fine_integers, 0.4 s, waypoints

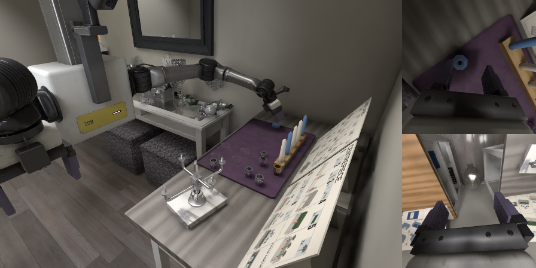R 500 -340 332, 0 0 -100, 0 100 0, 94. L 542 707 97, 35 37 -86, 73 -68 0, 59. Base. Camera 905 -400 593, -55 68 -48, 79 62 -2
49986,-33983,33181,-7,-31402,-5,9400,54237,70715,9696,-26126,-11339,-7147,5905,0,0,0

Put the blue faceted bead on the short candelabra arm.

49999,-33988,33191,-7,-31402,-10,9400,54120,73309,9224,-25321,-12666,-6799,5905,0,1,0
